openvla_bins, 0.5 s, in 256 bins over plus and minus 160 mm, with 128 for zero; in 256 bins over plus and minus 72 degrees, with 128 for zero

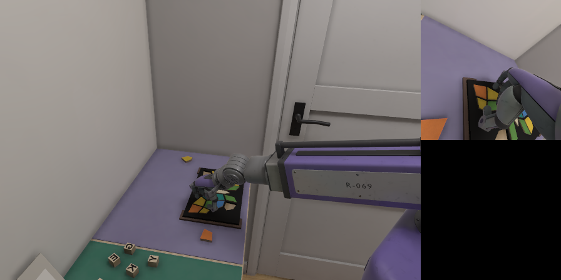R -23 209 898, -5 86 52, -68 -41 61, 22, tips 16 19 106, 17 77 105, 7 36 86, -8 31 77, -18 32 68. Base. Camera 650, 2 -88 -47

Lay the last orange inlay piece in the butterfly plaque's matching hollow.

135 153 89 123 184 159 61 128 128 128 128 128 128 128 128 128 128 128 128 128 128 128 128 128 128
